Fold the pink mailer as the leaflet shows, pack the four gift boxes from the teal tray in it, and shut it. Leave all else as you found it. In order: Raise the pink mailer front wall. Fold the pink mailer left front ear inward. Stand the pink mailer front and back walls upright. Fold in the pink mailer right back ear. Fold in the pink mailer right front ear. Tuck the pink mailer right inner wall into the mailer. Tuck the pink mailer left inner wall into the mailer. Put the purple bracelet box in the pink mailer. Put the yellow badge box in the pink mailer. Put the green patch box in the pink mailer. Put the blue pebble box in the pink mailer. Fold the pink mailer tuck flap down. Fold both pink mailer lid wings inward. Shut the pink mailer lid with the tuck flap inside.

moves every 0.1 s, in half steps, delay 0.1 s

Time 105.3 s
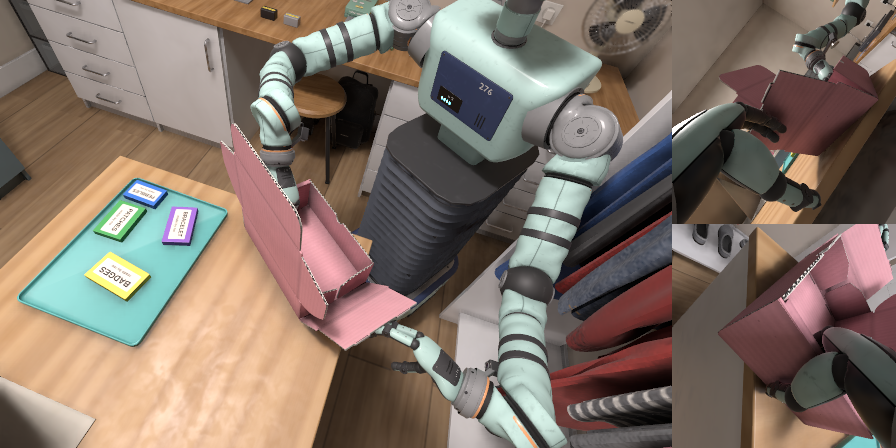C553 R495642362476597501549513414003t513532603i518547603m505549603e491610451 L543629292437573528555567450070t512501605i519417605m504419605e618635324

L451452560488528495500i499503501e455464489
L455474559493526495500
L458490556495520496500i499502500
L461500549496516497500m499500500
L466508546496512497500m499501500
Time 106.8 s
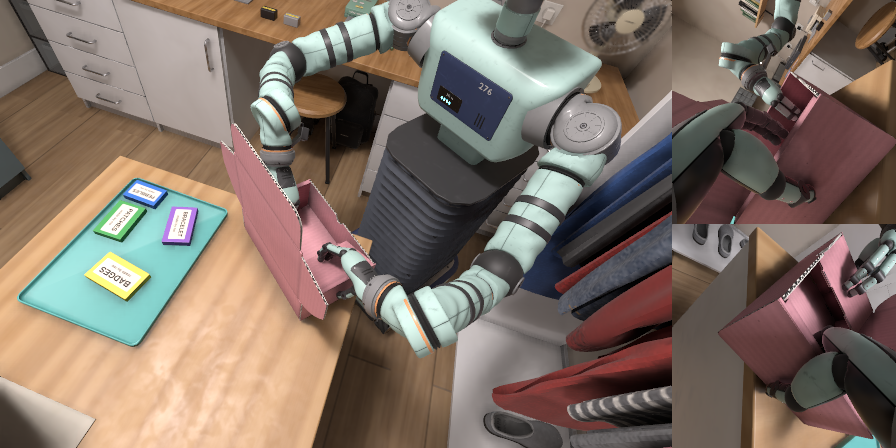C553 R495642362476597501549513414003t513532603i518547603m505549603e491610451 L523632321462591519547536420056t511495605i517426605m504425605e602631329

L501522497482494487500t501495500i500505500m500503500
L503520496483494486500t500495500m500504500
L503516496484496488500i501505500m500504500
L502512495485496490500t500495500i501506500m500504500
L503510494486496492500m500504500
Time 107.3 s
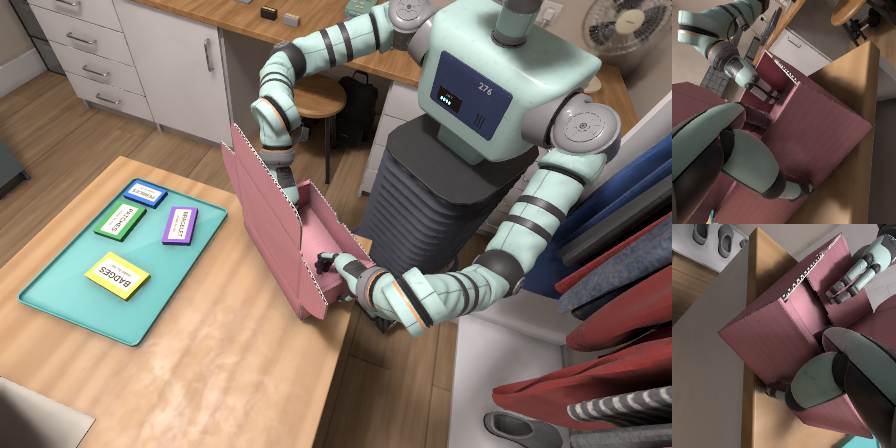C553 R495642362476597501549513414003t513532603i518547603m505549603e491610451 L523638320473596502554517417047t513489605i517430605m504429605e602631328

L503508494489498492500t500495500i500506500m500504500
L503506494492498493500t500495499i500506500m500504500
L503504494493498495500t500495499i500506500m500504500e493500504
Lt500495499i500507499m500505499
L501500497497500499500t500495499i500507499m500505499
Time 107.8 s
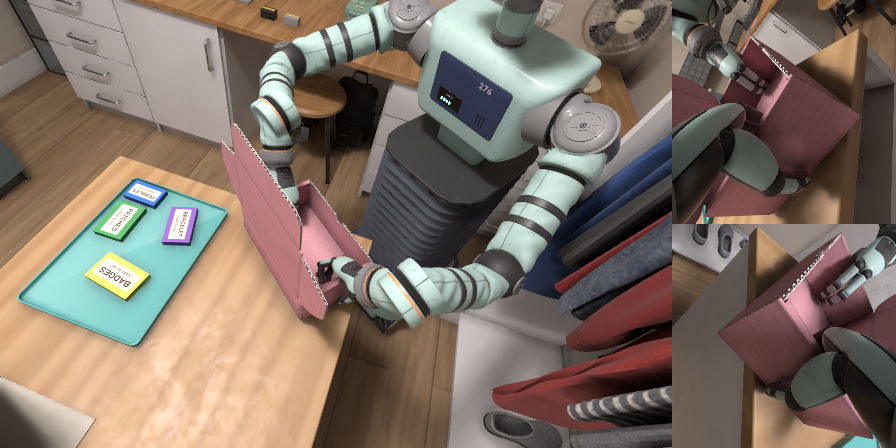C553 R495642362476597501549513414003t513532603i518547603m505549603e491610451 L524640318479598493556506418033t513482604i518437605m504435605e602630328

L500500496t500494499i499507499m500505500
L500498496499500498500t500493499i499508499m500504500
L498498497t500493499i499508499m500504500
L498498497t501491498i500509498m500504499
L502498495506500506500t501489498i500510498m500505499
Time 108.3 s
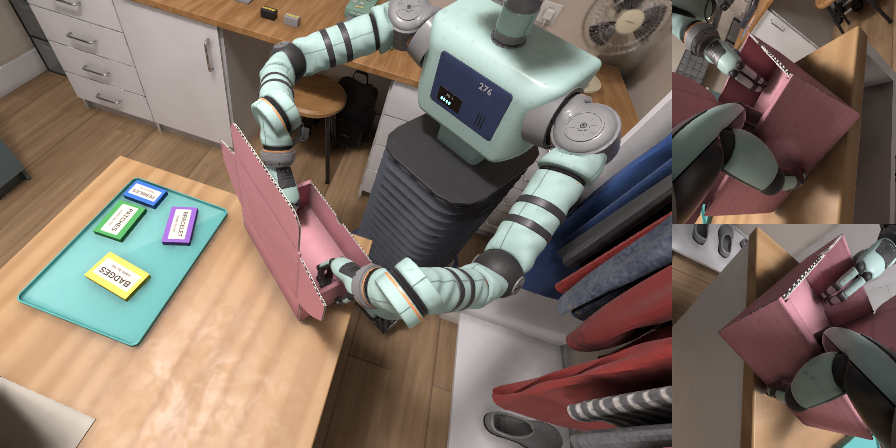C553 R495642362476597501549513414003t513532603i518547603m505549603e491610451 L524640317480598492556505418025t513478604i518441605m504440605e601630328

L503498494513502511500t501488497i500511498m500505499
L503496494518504511500t501487497i499511498m500505499
L504496495518506513500t501486496i499513497m500507498
L504496495518506513500t501485496i499514496
L504496495518504511500t501484495i499515496m500508498
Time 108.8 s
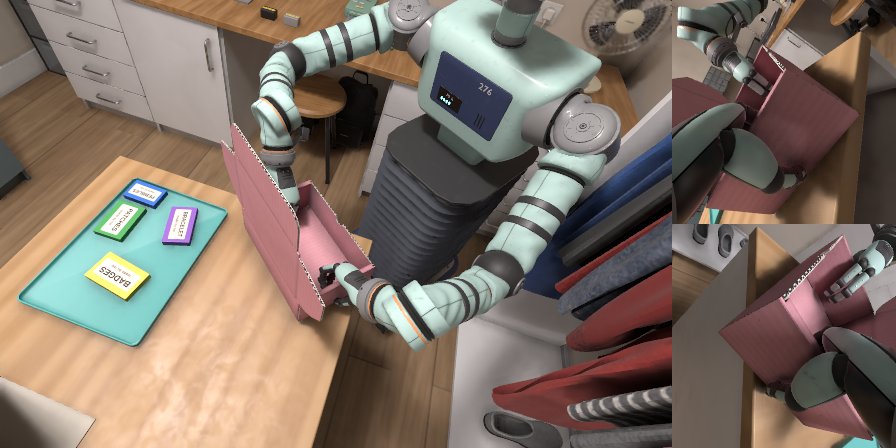C553 R495642362475597501549513414003t513532603i518547603m505549603e491610451 L524640317471595506552521417021t513476604i518442606m504442605e602631328

L503496496511502508500t501483495
Lt501483494i499516495m500508497
Lt502481494i499517495m500509497
Lt502480493i499516494m500509497
Lt502479492i500516494
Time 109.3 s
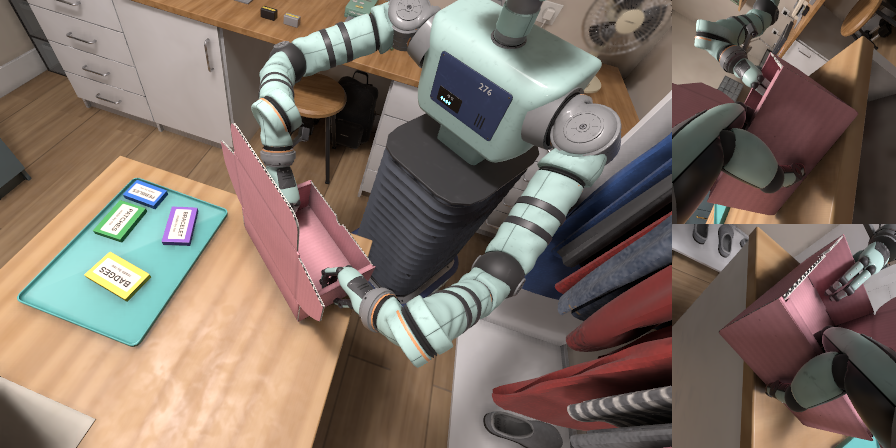C553 R495642362475597501549513414003t513532603i518547603m505549603e491610451 L524640316467593513550529418015t513474603i517446605m503445605e603631328

Lt502478491i500515494m500507497
Lt502477491i500514495
Lt502476490i499514495m500506498
Lt502475489
Lt503475489i499513495
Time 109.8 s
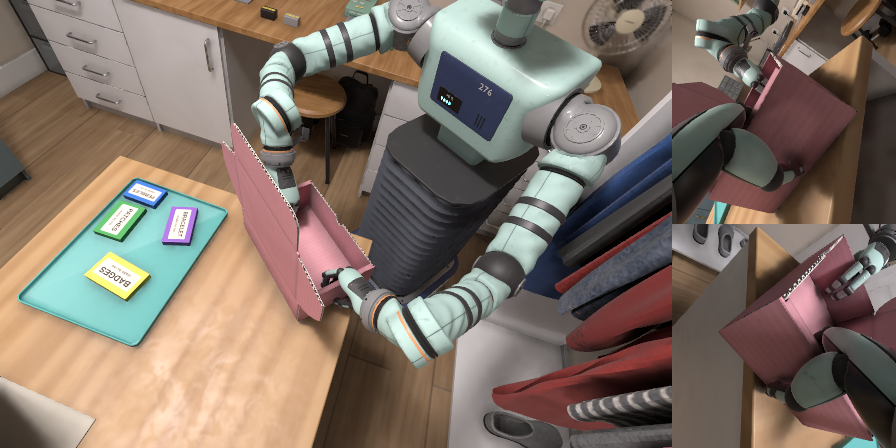C553 R495642362475597501549513414003t513532603i518547603m505549603e491610451 L524640316467594513550529418008t513472603i518452604m503450603e603631328

Lt503474488m501504499
Lt503473487i498512494m501504498
Lt503472486i498513494
hold
Lt504471485i500513494m500504498
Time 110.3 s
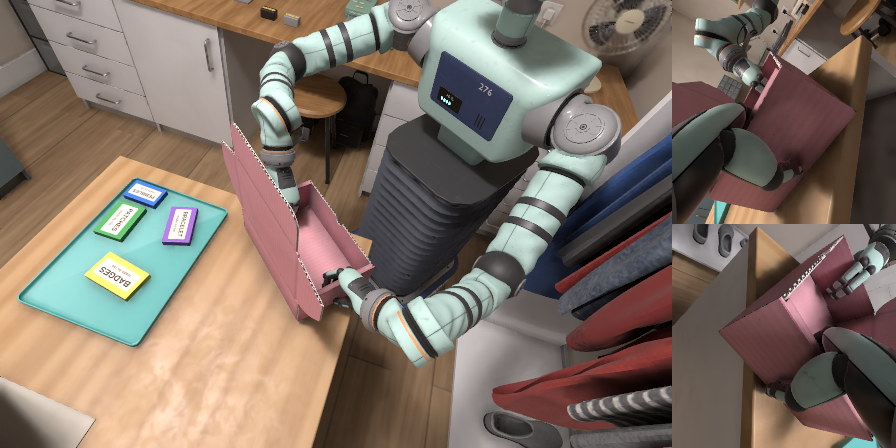C553 R495642362475597501549513414003t513532603i518547603m505548603e491610451 L524640316467594512550528418005t513471603i517454603m504452603e603631328

hold
Li499512494
hold
Lt503474487m500503499
L498502505500502500500t502480491i499508497m500501500
L500512504497502499500t502484493i499505498m500499500
L500520504496502497500t502487495i500503499m500498501
L497528504495502496500t502490497i500502499
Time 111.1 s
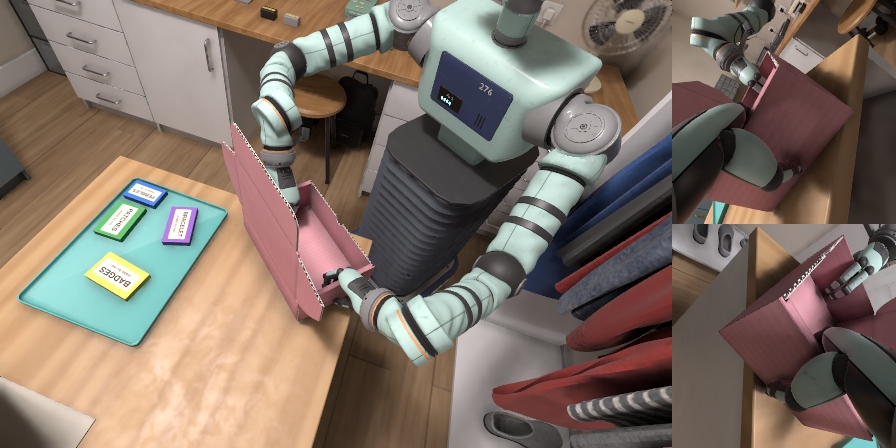C553 R495642362475597501549513414003t513532603i518547603m505549603e491610451 L524641316468594510550526418005t512470602i517453604m504451603e603631328

L497526504489500492500t502492498i500504498
L496524505482496487500i500504499
L494522506478494485500t502494499i500503499e491506509
L495520507478496485500e491506512
L496520505483498491500t502495499
